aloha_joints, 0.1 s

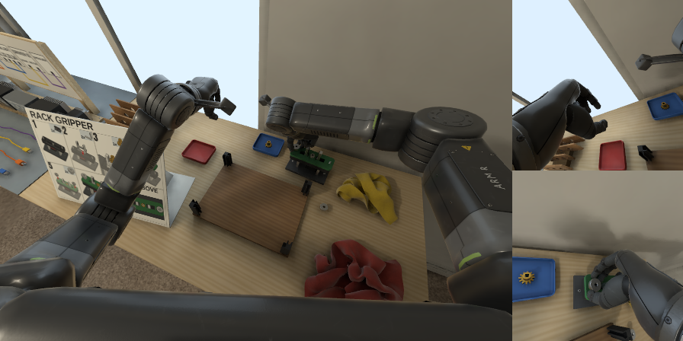R joints 79 19 -98 83 49 -97 123, 535 -121 97, 1 1 -100, 58 -82 -1, 22, tips 15 27 125, 24 64 126, 6 64 125, -10 40 66, -21 39 59. L joints 39 23 -29 121 15 -88 33, 522 131 257, 35 -7 -93, -93 11 -36, 13, tips 15 -27 124, 15 -66 125, 6 -44 74, -10 -40 66, -21 -39 60. Torso joints 344. Base. Head 2 55. Camera 70 3 624, 56 2 -83, 4 -100 0
[0.685, 0.409, -0.508, 2.103, 0.265, -1.535, 0.579, 0.14, 0.015, -0.027, 0.124, 0.015, -0.066, 0.125, 0.006, -0.044, 0.074, -0.010, -0.040, 0.066, -0.021, -0.039, 0.060, 1.386, 0.326, -1.702, 1.455, 0.857, -1.696, 2.144, 0.23, 0.015, 0.027, 0.125, 0.024, 0.064, 0.126, 0.006, 0.064, 0.125, -0.010, 0.040, 0.066, -0.021, 0.039, 0.059, 0.344, 0.000, 0.000, 0.000, 0.036, 0.961]

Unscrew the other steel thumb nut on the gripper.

[0.685, 0.409, -0.508, 2.104, 0.265, -1.535, 0.579, 0.14, 0.015, -0.027, 0.124, 0.015, -0.067, 0.125, 0.006, -0.044, 0.073, -0.010, -0.040, 0.066, -0.021, -0.039, 0.060, 1.366, 0.231, -1.661, 1.285, 0.943, -1.832, 2.324, 0.18, 0.015, 0.027, 0.125, 0.024, 0.057, 0.126, 0.006, 0.060, 0.125, -0.010, 0.040, 0.066, -0.021, 0.039, 0.060, 0.344, 0.000, 0.000, 0.000, 0.036, 0.961]
